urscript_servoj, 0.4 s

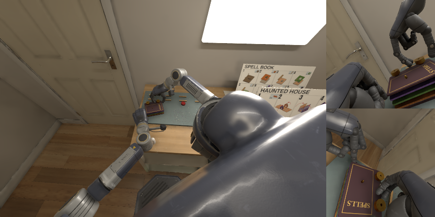R joints 78 56 -75 86 79 -71 -42, 485 -358 74, 0 0 -100, 77 64 0, 40, tips 15 19 125, 24 74 125, 6 75 125, -10 40 66, -22 39 59. L joints -16 34 -69 72 -45 -53 93, 477 -232 54, 54 -37 -76, -73 24 -64, 0, tips 21 -44 80, 18 -46 124, 6 -43 74, -10 -40 66, -22 -39 60. Torso joints 572. Base. Head -41 52. Camera 90 -52 627, 46 -41 -79, -66 -75 0
servoj([1.3664, 0.9782, -1.3124, 1.4928, 1.3723, -1.2446, -0.7412]) # right
rq_move(148) # right
set_thumb([0.015, 0.019, 0.125]) # right
set_index([0.024, 0.074, 0.125]) # right
set_middle([0.006, 0.075, 0.125]) # right
set_ring([-0.010, 0.040, 0.066]) # right
set_little([-0.022, 0.039, 0.059]) # right
servoj([-0.2802, 0.5917, -1.2073, 1.2611, -0.7934, -0.9184, 1.6264]) # left
rq_move(255) # left
set_thumb([0.021, -0.044, 0.080]) # left
set_index([0.018, -0.046, 0.124]) # left
set_middle([0.006, -0.043, 0.074]) # left
set_ring([-0.010, -0.040, 0.066]) # left
set_little([-0.022, -0.039, 0.060]) # left
set_torso([0.572])
set_base([0.000, 0.000, 0.0000])
set_head([-0.7202, 0.9021])

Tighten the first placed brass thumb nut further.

servoj([1.3633, 0.9904, -1.3002, 1.5004, 1.3793, -1.2586, -0.7297]) # right
set_thumb([0.015, 0.020, 0.125]) # right
set_middle([0.006, 0.074, 0.125]) # right
rq_move(254) # left
set_index([0.017, -0.048, 0.125]) # left
set_little([-0.022, -0.039, 0.061]) # left
set_base([0.000, 0.000, -0.0002])
set_head([-0.7190, 0.9020])
